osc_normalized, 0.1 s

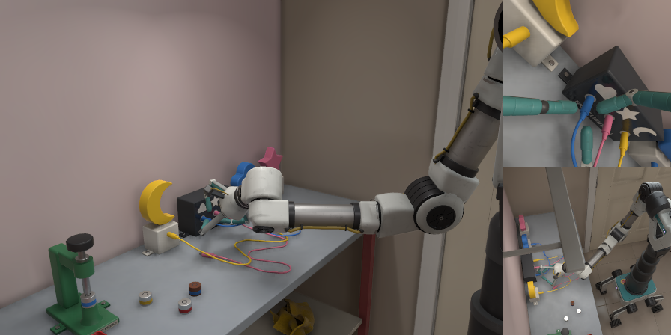R 727 -128 50, 79 -27 -55, -6 -93 37, 28, tips 0 -20 168, 17 10 167, -19 11 168. Base. Camera 36 719 520, 52 -81 -29, -85 -53 -2

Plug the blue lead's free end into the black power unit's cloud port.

[-0.080, 0.068, 0.035, -0.003, 0.080, 0.069, 0.69, 0.000, 0.000, 0.000, 0.000, 0.000, 0.000, 0.014, 0.000, -0.001, 0.000, 0.000, 0.000]
